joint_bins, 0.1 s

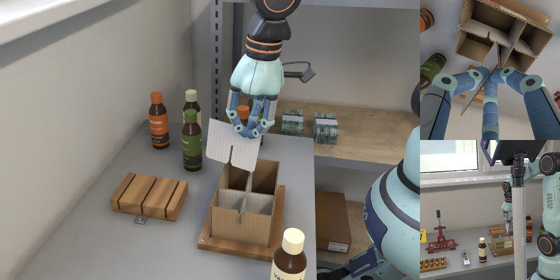R joints -13 -5 121 -5 50 -61, 352 71 1062, 9 -1 -100, 23 97 1, 0, tips 0 -10 146, 6 4 146, -6 4 146. Torso joints 262. Base. Camera 336 640 1399, 14 -83 -54, -99 -16 -1

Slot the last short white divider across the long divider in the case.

128 123 135 128 125 122 0 128 128 128 128 128 128 128 128 128 128 128 128 128
